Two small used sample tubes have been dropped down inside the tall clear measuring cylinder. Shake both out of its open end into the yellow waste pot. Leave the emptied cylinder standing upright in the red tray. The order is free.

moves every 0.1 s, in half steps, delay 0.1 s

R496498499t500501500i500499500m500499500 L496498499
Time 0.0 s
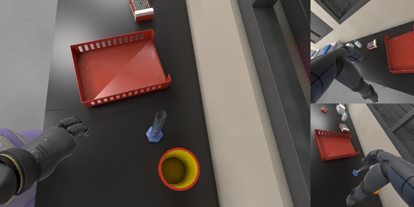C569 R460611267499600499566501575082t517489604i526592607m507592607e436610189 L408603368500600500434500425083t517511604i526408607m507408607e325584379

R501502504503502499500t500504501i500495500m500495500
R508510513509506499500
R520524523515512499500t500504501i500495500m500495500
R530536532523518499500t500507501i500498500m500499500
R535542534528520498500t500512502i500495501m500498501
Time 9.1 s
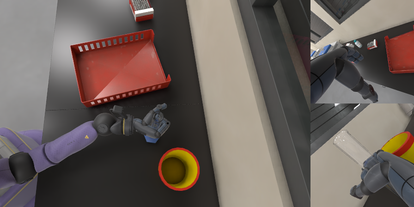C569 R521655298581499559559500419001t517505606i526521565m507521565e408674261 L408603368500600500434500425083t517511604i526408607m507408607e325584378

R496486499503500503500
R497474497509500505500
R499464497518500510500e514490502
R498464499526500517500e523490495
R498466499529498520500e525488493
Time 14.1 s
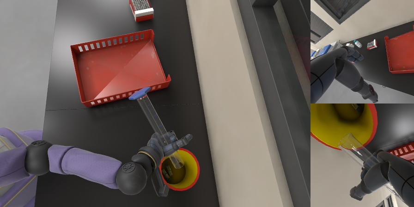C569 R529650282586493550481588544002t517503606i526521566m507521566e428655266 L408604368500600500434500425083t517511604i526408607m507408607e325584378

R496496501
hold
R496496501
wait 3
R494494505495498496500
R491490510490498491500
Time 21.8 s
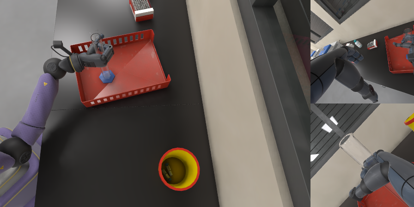C569 R472652362555500584583494445014t517497605i526527574m507527574e401672272 L408603368500600500434500425083t517511604i526408607m507408607e325584378

R495496494t500488498i500569531m500564532
R495496494t500495499i500541514m500541515
R495496494t500499500i500520501m500519501
R493496489m500506500
R488494484m500505499
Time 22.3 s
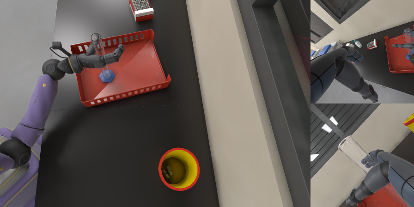C569 R470652360555500584583493445082t517488604i526590607m507590607e401673271 L408604368500600500434500425083t517511604i526408607m507408607e325584378

R483492476
R475490465i500502500
R467488452i500501500m500501500
R462486442e495522448
R456482434e510520434
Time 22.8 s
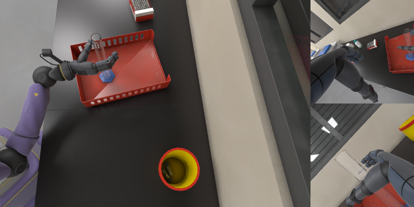C569 R463649348555500583583493445082t517489604i526592607m507592607e397678261 L408603368500600500434500425083t517511604i526408607m507408607e325584378

R453482431e520514431
R455484436e518510436
R461484446e510506449
R472488462
R483490476
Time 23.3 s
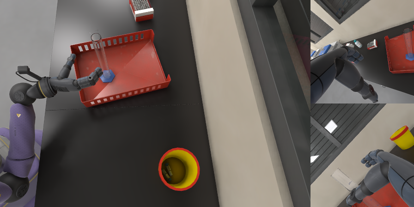C569 R454646334555500583583494445082t517489604i526592607m507592607e400681246 L408603368500600500434500425083t517511604i526408607m507408607e325584378

R491494489
hold
R498498499
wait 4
R497498501
hold
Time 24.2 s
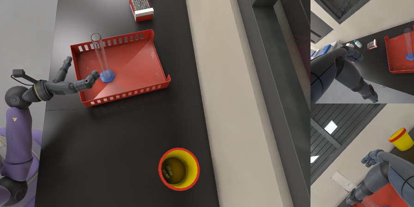C569 R453646333555500583583494445082t517489604i526592607m507592607e399681245 L408604368500600500434500425083t517511604i526408607m507408607e325584378

hold
hold
hold
hold
hold
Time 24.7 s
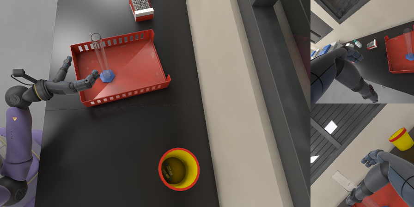C569 R453646333555500583583494445082t517489604i526592607m507592607e399681245 L408603368500600500434500425083t517511604i526408607m507408607e325584378

hold
hold
hold
hold
hold
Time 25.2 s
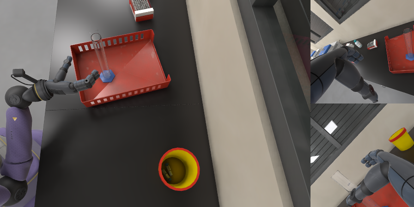C569 R453646333555500583583494445082t517489604i526592607m507592607e399681245 L408603368500600500434500425083t517511604i526408607m507408607e325584378

done
